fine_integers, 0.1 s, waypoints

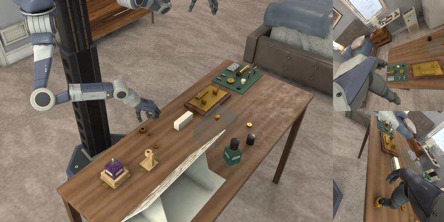R 381 58 66, 1 0 -100, 35 94 0, 50, tips 15 14 124, 24 79 125, 7 79 125, -10 40 66, -21 39 59. L 262 500 425, 0 0 -100, -82 -57 0, 96, tips 15 12 123, 21 -106 124, 4 -106 125, -13 -107 122, -28 -104 102. Base. Camera 1295 -602 1091, -57 49 -66, 65 76 0
38100,5832,6594,5597,30831,53,5006,1493,1404,12431,2404,7886,12513,664,7934,12525,-998,4013,6578,-2136,3921,5910,26161,49983,42468,27836,-14542,25,9600,1509,1203,12308,2106,-10566,12423,401,-10620,12530,-1251,-10690,12154,-2811,-10438,10222,0,0,0

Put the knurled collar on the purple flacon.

38121,4893,6581,4555,31038,-11,4939,1506,1466,12420,2402,7892,12510,662,7940,12521,-1002,4003,6574,-2111,3926,5916,26154,50057,42422,27817,-14598,-16,9600,1509,1203,12308,2106,-10566,12423,401,-10619,12530,-1251,-10690,12154,-2811,-10437,10222,-1,0,0
